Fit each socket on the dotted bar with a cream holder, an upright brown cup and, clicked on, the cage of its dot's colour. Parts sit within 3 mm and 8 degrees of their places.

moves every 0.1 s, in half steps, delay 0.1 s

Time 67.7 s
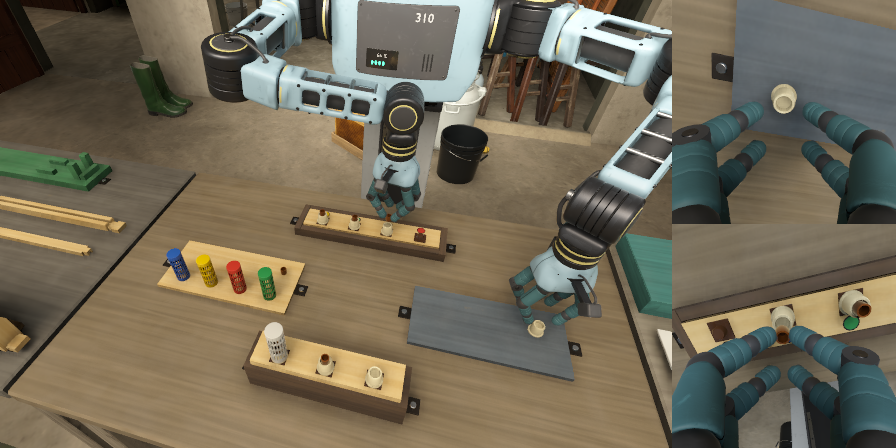C544 R530630400500600500411500545009t519487631i519512632m481511630r481489630e457564420 L587637344500600500400500507020t519517632i519481632m481481631r481519631e636559399

R498516501 L499526503i500505500m500505500r500495500
R499512503 L499520503t500497499i500505498m500503499r500497499
R499510503
R499508503 L498506501i500504498
R499506503
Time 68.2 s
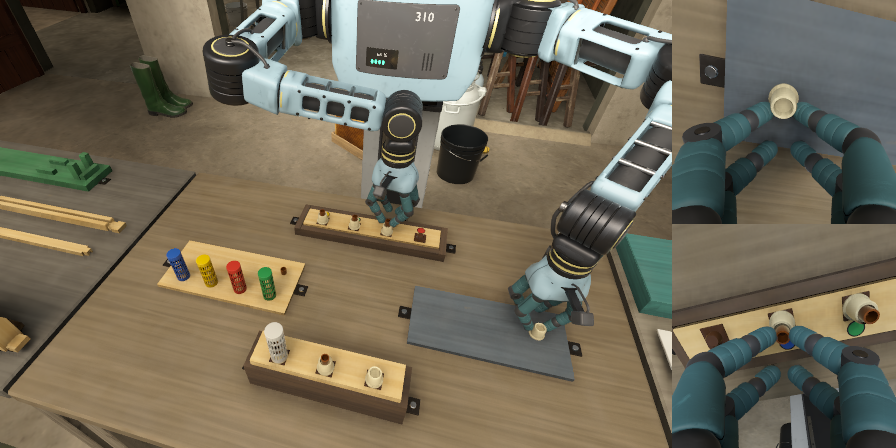C544 R530633400500600500411500545009t519487631i519512632m481511630r481489630e457565420 L587641344500600500400500507013t519514631i519485631m481487631r481513630e635560398

hold
hold
R498500501
L499494503
L499488503
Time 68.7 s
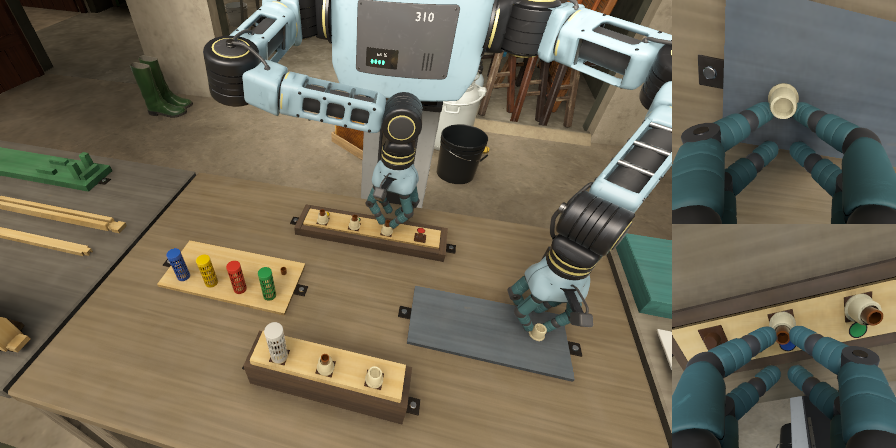C544 R530633400500600500411500545009t519487631i519512632m481511630r481489630e457566420 L587642344500600500400500507013t519514631i519485631m481487630r481513630e635560398

L499476503
L499468503
L499470503
hold
hold
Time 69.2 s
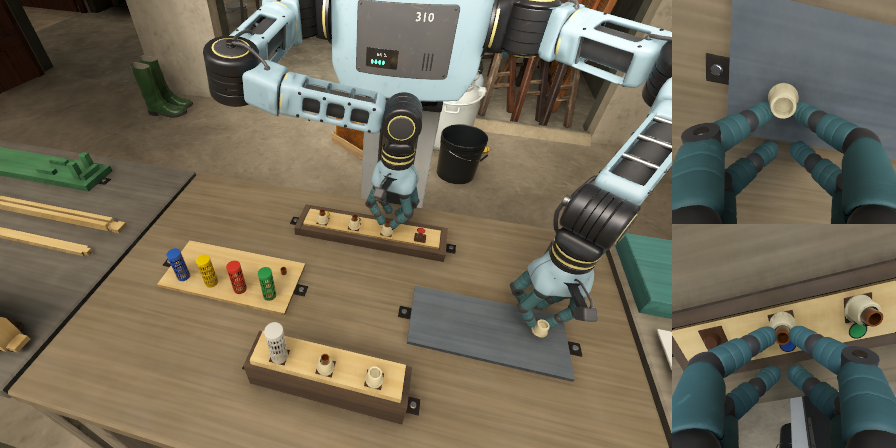C544 R530633400500600500411500545009t519487631i519512632m481511630r481489630e457566420 L587638344500600500400500507013t519514631i519485631m481487630r481513630e636559399

hold
hold
R499498503t500501500
Ri500499500 L498496504
R499496503t500499500i500501500m500501500r500499500 L493486509
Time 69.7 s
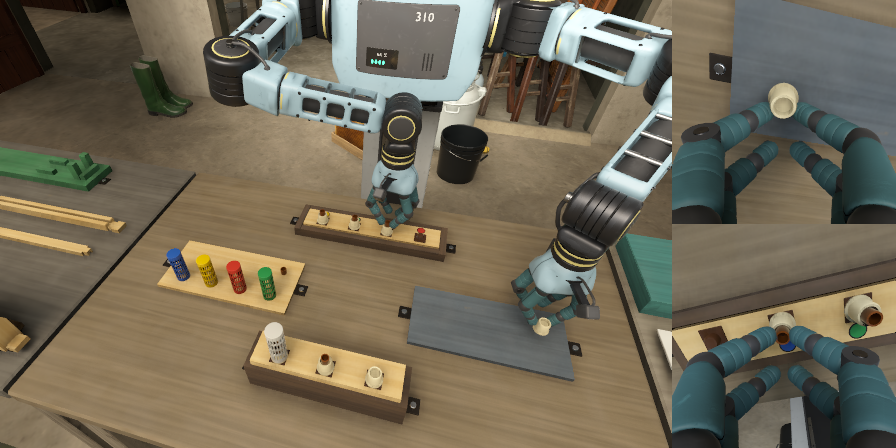C544 R530633400500600500411500545009t519486631i519512632m481511630r481489630e457566420 L587637344500600500400500507013t519514631i519485631m481487630r481513630e636559399

R499494503t500497500i500504500m500504500r500496500 L485476518
R499486503t500495500i500506500m500506500r500494500 L464466545
R494478501t500488500i500514500m500512501r500488501 L439462573
R473470490t500491500i500511499m500511501r500489501 L415466603
R445466477 L399472624e489484493
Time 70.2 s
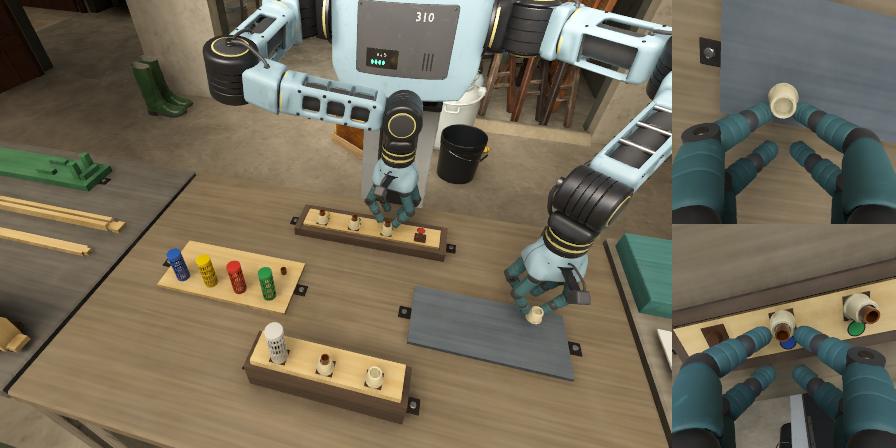C544 R530631400500600500411500545026t519478631i519520632m481518631r481482631e456564420 L581632351500600500400500507013t519514631i519485631m481487630r481513630e637557400

R407472460 L388482638e476484484
R374482444i500501500 L384490642
R352494434 L383494645
R340500429m500501500r500499500 L384498642
R337510429 L394500632
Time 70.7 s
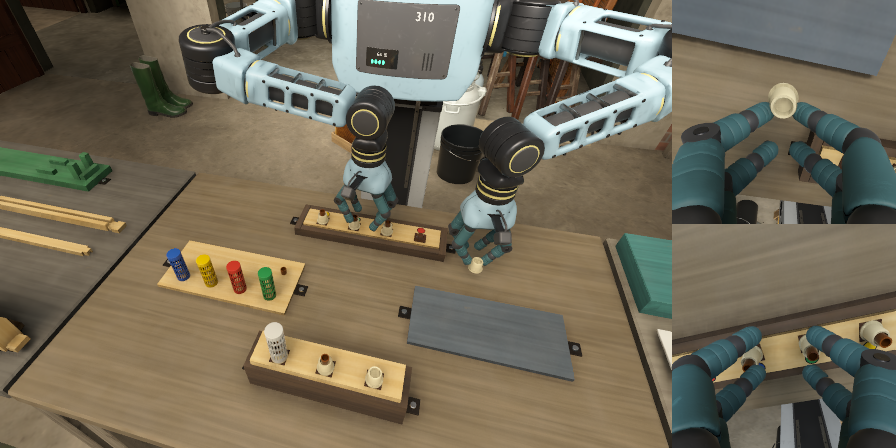C544 R510627390501600500411501545034t519475631i519525631m481524631r481476631e442562428 L560629376500600499400500507013t519514631i519485631m481487630r481513630e630554395

R341518431 L408504616
R358530440 L432510589
R380538450 L453512562
R417542465 L475512536
R450538478
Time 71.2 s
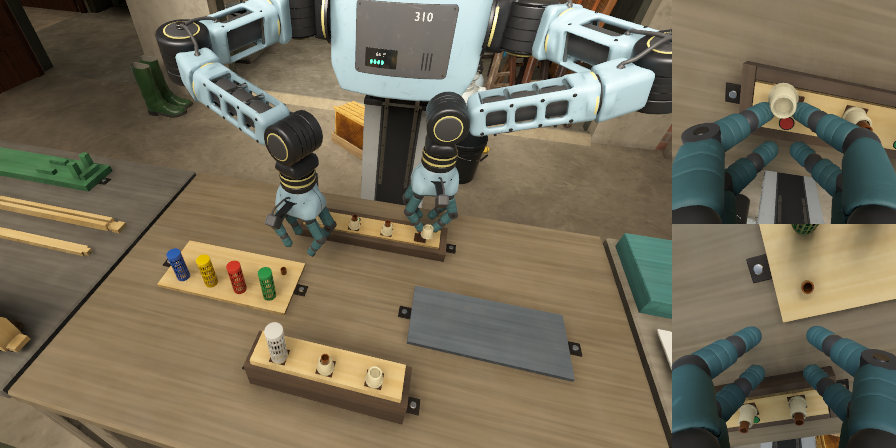C544 R482632378501600500411501545034t519475631i519526631m481525631r481475631e433564436 L546631395500600499400500507013t519514631i519485631m481487630r481513630e619556390

R476526491
hold
R498506501
hold
hold
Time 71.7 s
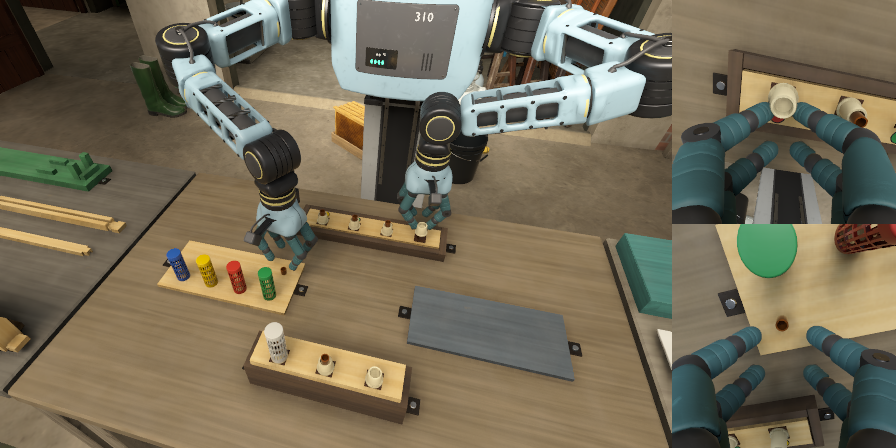C544 R478636376500600500411500545034t519475631i519526631m481525631r481475631e433565436 L545631396500600500400500507013t519514631i519485631m481487630r481513630e618556390

hold
hold
hold
hold
R503498501 L503500501
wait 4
R501508502t500505500i500495500m500495500r500505500 L502502508
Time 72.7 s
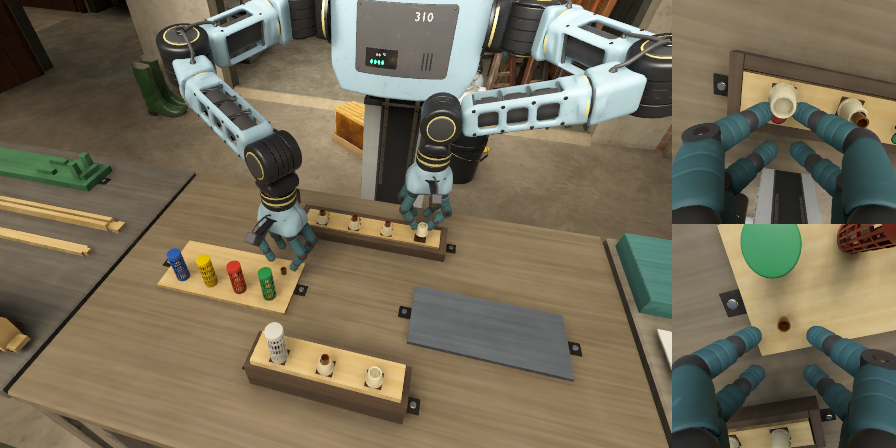C544 R478636376500600500411500545034t519475631i519526631m481525631r481475631e433565436 L545632396500600500400500507013t519514631i519485631m481487630r481513630e618556390

R501516502 L503506512
R500524500t500505500i500495500m500495500r500505500 L504508514
R500526500t500505500i500495500m500495500r500505500 L502510511
R500522500t500505500i500495500m500495500r500505500 L502512508
R501516502t500505500i500495500m500495500r500505500 L500516504
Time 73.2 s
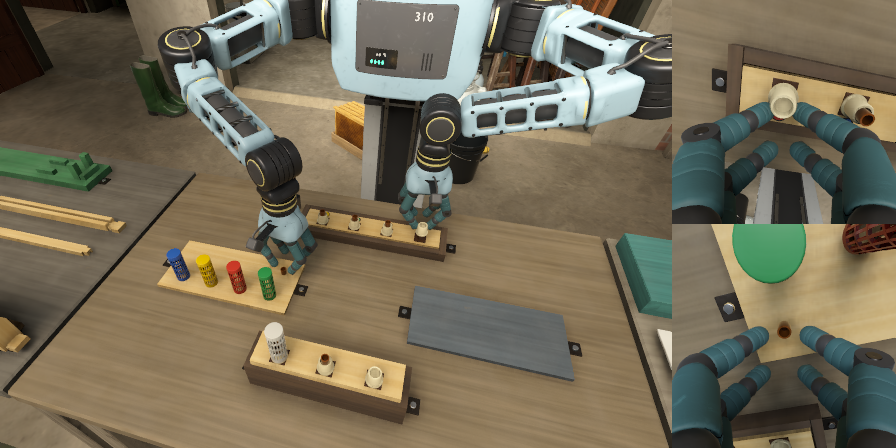C544 R478640375500600500411500545020t519482631i519519631m481518631r481482631e434567436 L545633397500600500400500507013t519514631i519485631m481487630r481513630e618557390

R501510502t500505500i500495500m500495500r500505500 L501516502
Rt500505500i500495500m500495500r500505500 L501516502
Rt500505500i500495500m500495500r500505500 L501514502
Rt500502499i500497499m500497499r500503499 L501514502
R499494503i500496499m500497499r500503499 L501510502
